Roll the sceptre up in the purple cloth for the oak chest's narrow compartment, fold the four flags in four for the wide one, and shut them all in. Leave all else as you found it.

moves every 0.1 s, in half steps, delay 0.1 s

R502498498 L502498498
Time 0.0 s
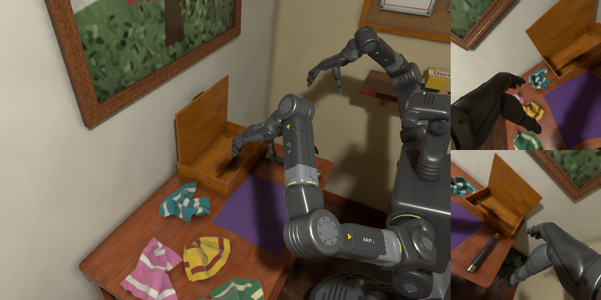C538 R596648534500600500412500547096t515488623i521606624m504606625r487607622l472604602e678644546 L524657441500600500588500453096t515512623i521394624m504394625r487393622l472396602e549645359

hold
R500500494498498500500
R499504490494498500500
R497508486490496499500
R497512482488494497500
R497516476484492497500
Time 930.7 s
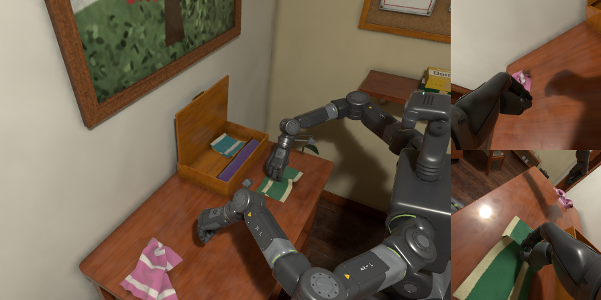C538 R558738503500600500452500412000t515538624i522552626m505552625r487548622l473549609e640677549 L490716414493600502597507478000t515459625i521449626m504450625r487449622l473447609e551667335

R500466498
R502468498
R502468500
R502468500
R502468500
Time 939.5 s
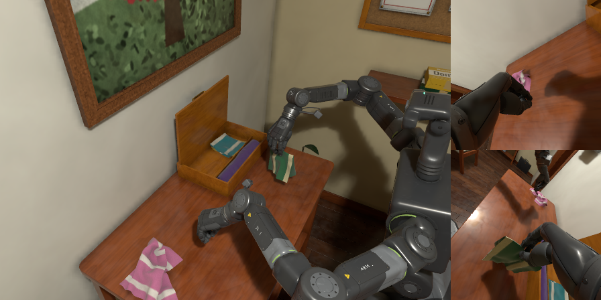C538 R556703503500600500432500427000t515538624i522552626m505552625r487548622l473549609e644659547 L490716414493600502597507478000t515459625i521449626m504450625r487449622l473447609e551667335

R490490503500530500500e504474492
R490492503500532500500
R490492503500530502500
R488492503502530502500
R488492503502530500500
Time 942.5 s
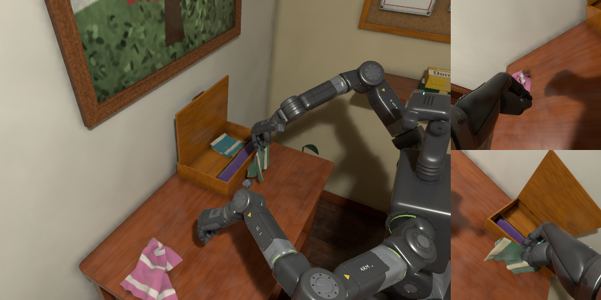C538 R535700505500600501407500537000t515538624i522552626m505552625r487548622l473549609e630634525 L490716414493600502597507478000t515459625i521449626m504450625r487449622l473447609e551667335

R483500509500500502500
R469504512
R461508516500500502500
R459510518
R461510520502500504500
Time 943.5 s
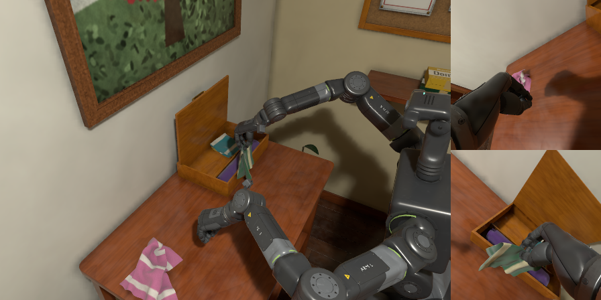C538 R518705513496600502407496537000t515538625i522553626m505552625r487548622l473549609e619643522 L490716414493600502597507478000t515459625i521449626m504450625r487449622l473447609e551667335

R465518522502502506500
R467518522504502506500e474544498
R467520522504502508500e474548500
R466522524504502508500e478550499
R467524522504504508500
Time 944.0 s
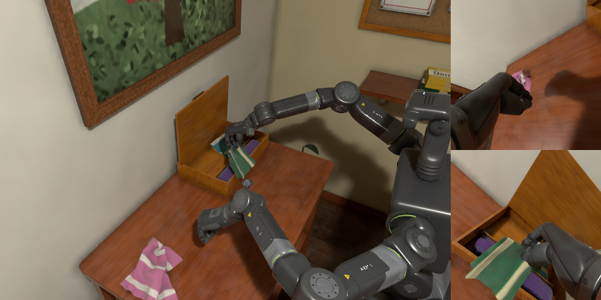C538 R508710519491600504408491538000t515538625i522553626m505553625r487548622l473549609e612653522 L490716414493600502597507478000t515459625i521449626m504450625r487449622l473447609e551667335

R467520522503504510500
R469524520504502508500
R469524520505502510500
R469526520505504512500
R471528520505504514500
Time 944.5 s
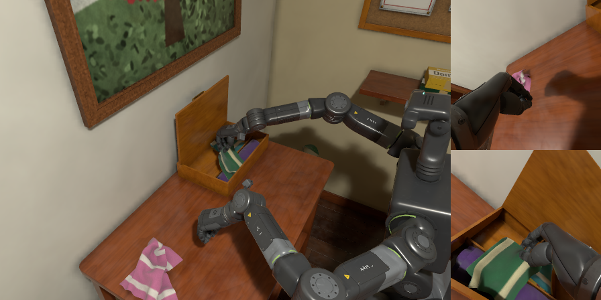C538 R498717524484599507410483540000t515538625i522552626m505553625r487548622l473549609e606663518 L490716414493600502597507478000t515459625i521449626m504450625r487449622l473447609e551667335

R473528518507504514500e483544487
R479524515505504512500
R485518509504504508500
R494506506504502506500
hold
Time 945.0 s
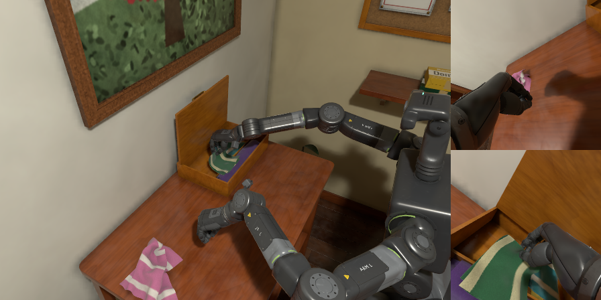C538 R490724529475596512414472542000t515538624i522552626m505553625r487548622l473549609e603672515 L490716414493600502597507478000t515459625i521449626m504450625r487449622l473447609e551667335

hold
hold
hold
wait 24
R500502504500500502500
R496506506502502504500
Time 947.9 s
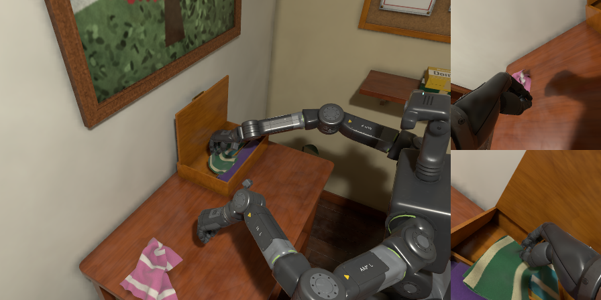C538 R490725529473596513414470542000t515538624i522552626m505553625r487548622l473549609e602672515 L490716414493600502597507478000t515459625i521449626m504450625r487449622l473447609e551667335

R492510507504502508500
R487512511505504510500
R485516513505504512500
R485518511507504512500e489538483
R485516511507502512500
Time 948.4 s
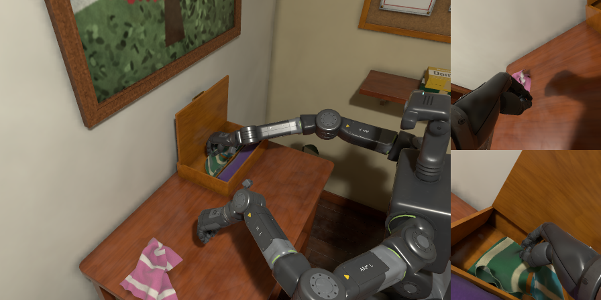C538 R486728532466593517418462543000t515538624i522552626m505553626r487548622l473549609e600677512 L490716414493600502597507478000t515459625i521449626m504450625r487449622l473447609e551667335

R485516511505502512500
R485514509505500512500
R488516507505500512500
R492512507505500510500
R496510506504500508500
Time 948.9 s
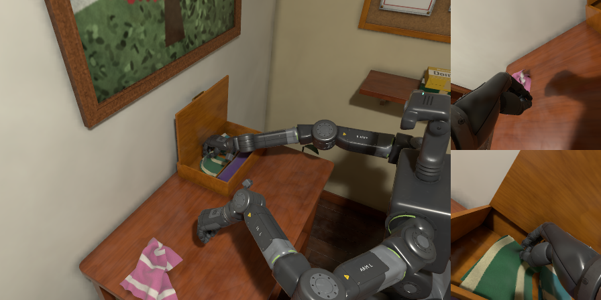C538 R481733534457588522423452541000t515538624i522552626m505553626r487548622l473549609e598686507 L490716414493600502597507478000t515459625i521449626m504450625r487449622l473447609e551667335

R500504504
R502500502502500502500
hold
hold
hold
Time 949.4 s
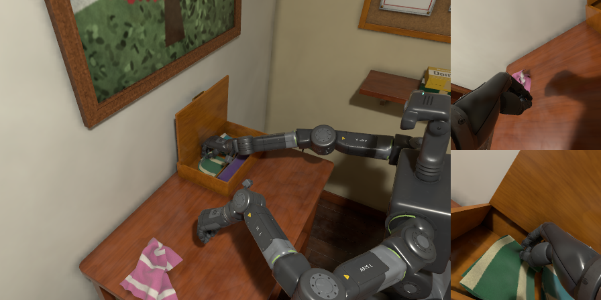C538 R479734535455586524424449540000t515538624i522552626m505553626r487548622l473549609e597689504 L490716414493600502597507478000t515459625i521449626m504450625r487449622l473447609e551667335

R506498498
hold
hold
R506496500
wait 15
Rt502520492i498489496m500495497r500501500l499501500
R506498500500500502500t501510496i498497498m500500498r500506500l499506500e502510502
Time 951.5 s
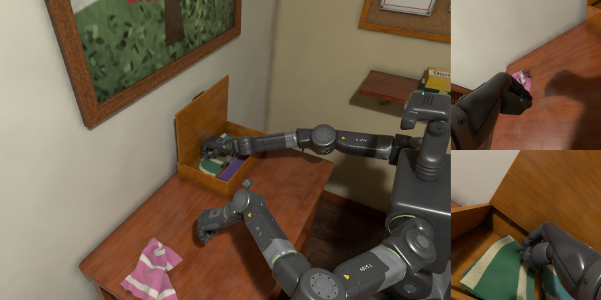C538 R479734535455586524424449540000t515538624i522552626m505553626r487548622l473549609e597689504 L490716414493600502597507478000t515459625i521449626m504450625r487449622l473447609e551667335

R506496498502500504500t500498499i499506499m499506499r500511500l499510500e505510508
R508498500502500504500t500494500i499510500m500508500r500512500l500512500
R506496498502500506500t500492501i500508500m500508501r501508500l500508500
R506494500504500506500t500494501m500504501r501505500l500506500
Rt500498500i500501500m500501500l500503500
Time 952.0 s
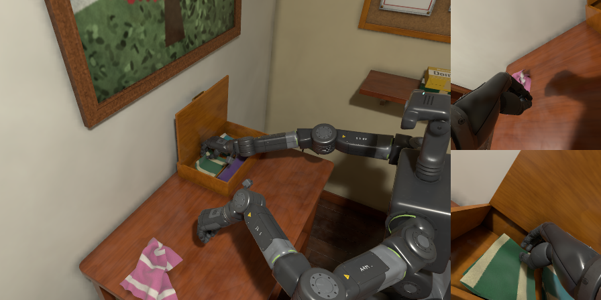C538 R480734535452584525426446540012t515534624i521561626m504561625r487560622l472561609e598690507 L490716414493600502597507478000t515459625i521449626m504450625r487449622l473447609e551667335

R504496500502500502500
R504498498500500502500i500499500
hold
hold
hold
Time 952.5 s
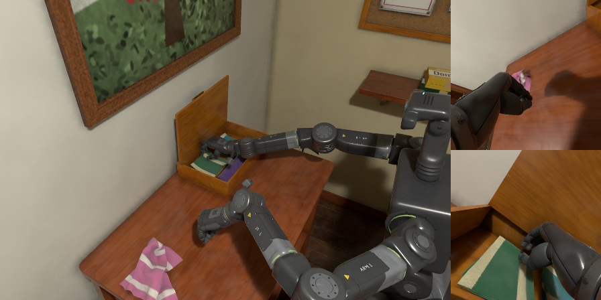C538 R480734535451583526427444539015t515532624i521561625m504562625r488562622l472564609e599690508 L490716414493600502597507478000t515459625i521449626m504450625r487449622l473447609e551667335

hold
hold
R508496498
hold
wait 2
R504494500502500504500
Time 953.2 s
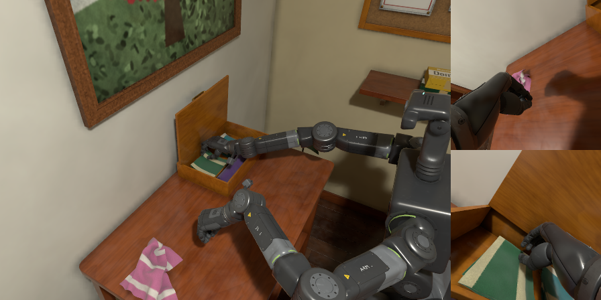C538 R480733535451583526427444539015t515532624i521561625m504562625r488562622l472564609e599689509 L490716414493600502597507478000t515459625i521449626m504450625r487449622l473447609e551667335

R502488502505500508500
R502478502507500512500
R502470500505500512500
R504458498502500506500
R508454498498500498500
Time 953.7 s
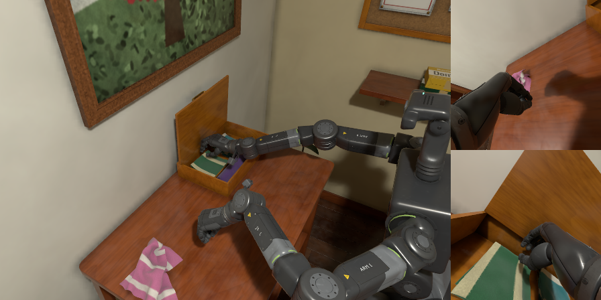C538 R479729535444578530431437536015t515532624i521561625m504562625r488562622l472564609e600688511 L490716414493600502597507478000t515459625i521449626m504450625r487449622l473447609e551667335

R514452493496498492500
R519456485495498490500
R523458483493496488500e513452519
R525462480493496486500e509450513
R525462480493496486500
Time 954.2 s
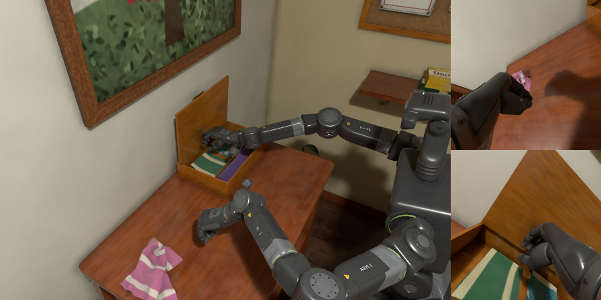C538 R483718532450583525426444538015t515532624i521561625m504562625r488562622l472564609e603678517 L490716414493600502597507478000t515459625i521449626m504450625r487449622l473447609e551667335

R526464476493494486500
R527464478493494486500
R525464478493496486500
R521470483495496488500
R517478487496498492500
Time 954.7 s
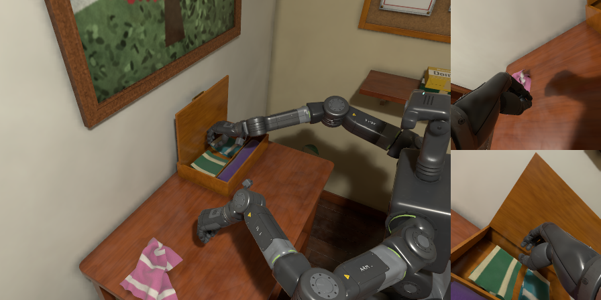C538 R489709526461590518418457537015t515532624i521561625m504562625r488562622l472564609e607667520 L490716414493600502597507478000t515459625i521449626m504450625r487449622l473447609e551667335

R510488495
hold
hold
hold
R504498500500498500500
hold
